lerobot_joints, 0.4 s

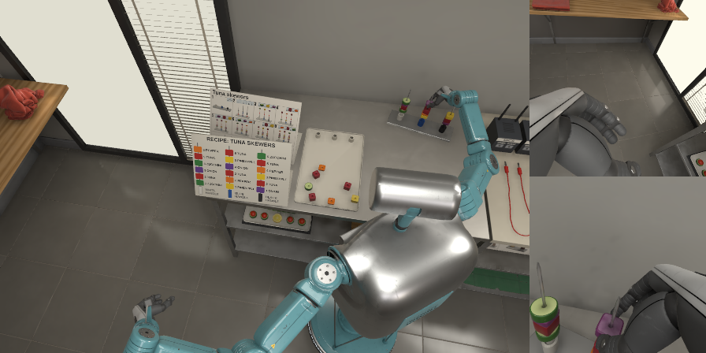R joints 37 60 -2 65 52 -61 41, 549 -642 169, 37 28 -89, 60 -80 0, 15, tips 16 25 124, 15 67 126, 6 44 66. L joints 110 115 -68 70 102 -96 36, 218 684 340, 37 -64 -67, -52 -74 42, 36, tips 15 -21 125, 21 -72 126, 4 -72 125. Torso joints 353. Base. Camera -176 470 1433, 49 -19 -85, -45 -89 -6
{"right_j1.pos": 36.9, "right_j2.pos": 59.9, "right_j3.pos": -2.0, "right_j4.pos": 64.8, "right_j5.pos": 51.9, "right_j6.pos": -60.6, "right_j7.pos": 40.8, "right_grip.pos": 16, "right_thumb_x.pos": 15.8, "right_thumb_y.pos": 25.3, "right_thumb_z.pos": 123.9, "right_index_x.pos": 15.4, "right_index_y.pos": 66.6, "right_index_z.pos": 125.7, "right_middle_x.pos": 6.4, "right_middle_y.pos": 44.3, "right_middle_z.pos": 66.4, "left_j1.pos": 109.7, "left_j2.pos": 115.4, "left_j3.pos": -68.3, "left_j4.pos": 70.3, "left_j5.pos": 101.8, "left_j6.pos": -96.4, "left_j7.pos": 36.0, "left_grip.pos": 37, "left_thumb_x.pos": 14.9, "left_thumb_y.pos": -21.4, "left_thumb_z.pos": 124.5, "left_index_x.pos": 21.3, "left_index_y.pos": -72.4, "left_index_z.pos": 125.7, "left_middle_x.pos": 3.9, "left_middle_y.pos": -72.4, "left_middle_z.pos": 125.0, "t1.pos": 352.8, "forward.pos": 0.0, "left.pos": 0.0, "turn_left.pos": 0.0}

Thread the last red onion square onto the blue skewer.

{"right_j1.pos": 34.8, "right_j2.pos": 58.6, "right_j3.pos": -1.7, "right_j4.pos": 63.5, "right_j5.pos": 51.6, "right_j6.pos": -57.7, "right_j7.pos": 40.1, "right_grip.pos": 0, "right_thumb_x.pos": 15.8, "right_thumb_y.pos": 29.5, "right_thumb_z.pos": 123.1, "right_index_x.pos": 15.8, "right_index_y.pos": 62.2, "right_index_z.pos": 124.9, "right_middle_x.pos": 6.3, "right_middle_y.pos": 44.4, "right_middle_z.pos": 66.1, "left_j1.pos": 109.7, "left_j2.pos": 115.4, "left_j3.pos": -68.3, "left_j4.pos": 70.3, "left_j5.pos": 101.8, "left_j6.pos": -96.4, "left_j7.pos": 36.0, "left_grip.pos": 37, "left_thumb_x.pos": 14.9, "left_thumb_y.pos": -21.5, "left_thumb_z.pos": 124.5, "left_index_x.pos": 21.2, "left_index_y.pos": -72.6, "left_index_z.pos": 125.7, "left_middle_x.pos": 4.6, "left_middle_y.pos": -72.9, "left_middle_z.pos": 125.4, "t1.pos": 352.9, "forward.pos": 0.0, "left.pos": 0.0, "turn_left.pos": 0.0}
